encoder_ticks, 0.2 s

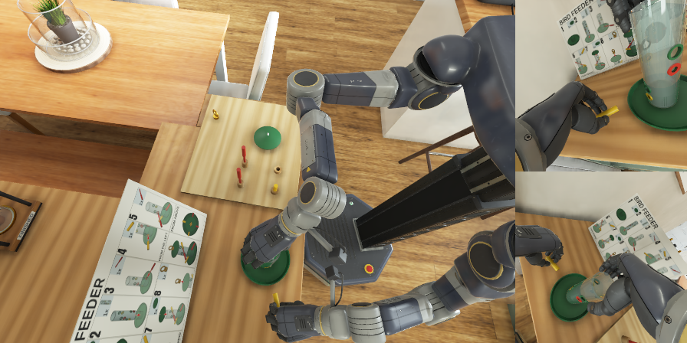R joints 0 86 -80 80 55 -77 55, 506 132 178, -1 0 -100, 90 44 -1, 68, tips 14 5 124, 21 88 125, 4 88 125, -12 88 122, -27 89 109. L joints 84 17 -74 114 24 -68 7, 486 262 59, 22 -16 -96, -97 -11 -21, 8, tips 15 -36 124, 21 -59 126, 4 -59 125, -12 -54 121, -28 -56 109. Torso joints 573. Base. Camera 560 207 829, -7 -42 -91, -99 10 3
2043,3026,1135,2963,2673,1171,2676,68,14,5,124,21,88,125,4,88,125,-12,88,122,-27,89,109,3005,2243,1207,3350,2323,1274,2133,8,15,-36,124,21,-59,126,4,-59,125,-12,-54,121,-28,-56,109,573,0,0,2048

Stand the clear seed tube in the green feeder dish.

2038,3067,1159,2960,2699,1130,2650,43,15,19,124,21,76,125,4,76,126,-12,76,122,-28,77,109,3013,2235,1202,3347,2320,1278,2124,0,16,-42,122,21,-55,124,4,-57,124,-12,-54,122,-28,-56,109,576,0,0,2048
